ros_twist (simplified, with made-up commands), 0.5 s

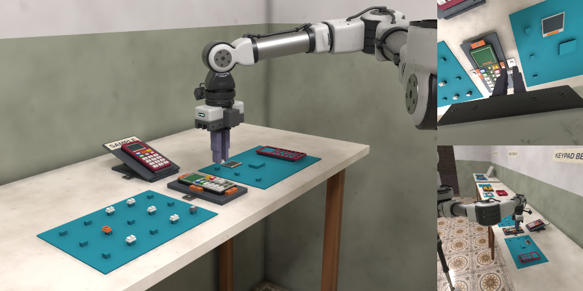R 701 -19 66, 0 0 -100, -7 -100 0, 12. Base. Camera 75 740 386, 61 -74 -29, -77 -64 -1

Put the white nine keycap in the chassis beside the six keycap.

twist: {linear: {x: -0.068, y: 0.059, z: -0.041}, angular: {x: 0.00, y: 0.00, z: 0.11}}
gripper: {position: 0.010}
cmd_vel: {linear: {x: 0.000, y: 0.000}, angular: {z: 0.000}}
